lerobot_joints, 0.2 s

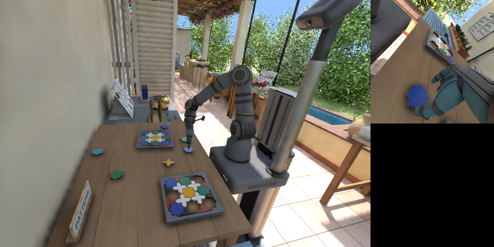R joints 89 10 45 130 31 62 -132, 298 -114 50, 0 0 -100, 36 93 0, 39, tips 13 4 104, 13 74 105, 5 37 62. Torso joints 526. Base. Camera 555 651 561, -25 -87 -43, -97 25 7
{"j1.pos": 89.0, "j2.pos": 10.1, "j3.pos": 44.9, "j4.pos": 129.8, "j5.pos": 30.7, "j6.pos": 62.1, "j7.pos": -131.8, "grip.pos": 49, "thumb_x.pos": 12.6, "thumb_y.pos": 3.7, "thumb_z.pos": 104.5, "index_x.pos": 12.6, "index_y.pos": 74.1, "index_z.pos": 105.5, "middle_x.pos": 5.5, "middle_y.pos": 36.8, "middle_z.pos": 61.8, "t1.pos": 525.7, "forward.pos": 0.0, "left.pos": 0.0, "turn_left.pos": 0.0}

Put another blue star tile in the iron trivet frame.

{"j1.pos": 88.4, "j2.pos": 12.3, "j3.pos": 44.5, "j4.pos": 130.1, "j5.pos": 29.7, "j6.pos": 60.0, "j7.pos": -131.7, "grip.pos": 49, "thumb_x.pos": 12.5, "thumb_y.pos": 3.4, "thumb_z.pos": 104.5, "index_x.pos": 12.7, "index_y.pos": 74.3, "index_z.pos": 105.5, "middle_x.pos": 5.5, "middle_y.pos": 36.8, "middle_z.pos": 61.9, "t1.pos": 525.7, "forward.pos": 0.0, "left.pos": 0.0, "turn_left.pos": 0.0}
